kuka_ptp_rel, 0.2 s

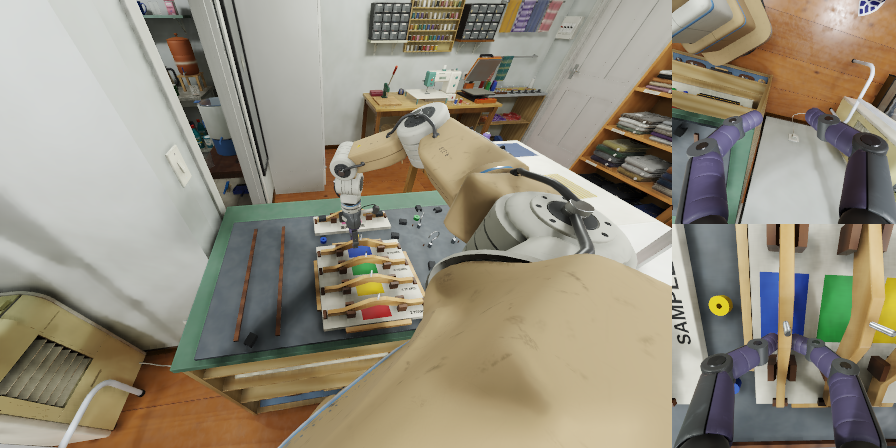R joints 93 52 -126 74 -64 10 -26, 373 -494 78, -10 -5 -99, -76 65 4, 5, tips 0 -11 145, 0 10 146. L joints 111 34 -109 109 -77 14 51, 375 249 228, -1 0 -100, 39 92 0, 41, tips 0 29 146, 0 -29 146. Torso joints 635. Base. Head -48 43. Camera 72 -63 650, 49 -55 -68, -75 -67 0

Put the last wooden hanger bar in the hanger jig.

R: PTP_REL {A1 -0.26, A2 -0.18, A3 -0.01, A4 -0.32, A5 0.20, A6 0.07, A7 -0.06}
R: GRIP(0.0)
R: SET_thumb({thumb_x 0.0, thumb_y -21.4, thumb_z 15.5})
R: SET_index({index_x 0.0, index_y 31.4, index_z 28.0})
L: PTP_REL {A1 -0.01, A2 -0.04, A3 -0.01, A4 -0.09, A5 0.00, A6 0.02, A7 -0.06}
